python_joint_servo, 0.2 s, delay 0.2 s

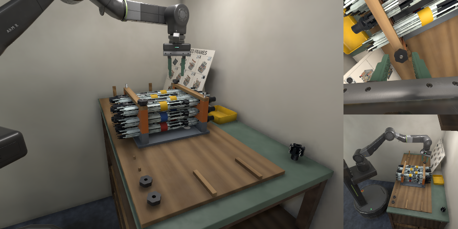R joints 32 65 28 0 87 124, 641 -444 200, 0 0 -100, -41 91 0, 42. Torso joints 443. Base. Camera -151 -734 343, 87 34 -37, 37 -93 1
arm.servo_j([0.563, 1.131, 0.487, -0.002, 1.521, 2.160])
arm.gripper.move(0.042)
torso.move(0.443)
base.move(0.000, 0.000, 0.000)

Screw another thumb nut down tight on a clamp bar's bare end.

arm.servo_j([0.661, 0.972, 0.803, -0.001, 1.365, 1.690])
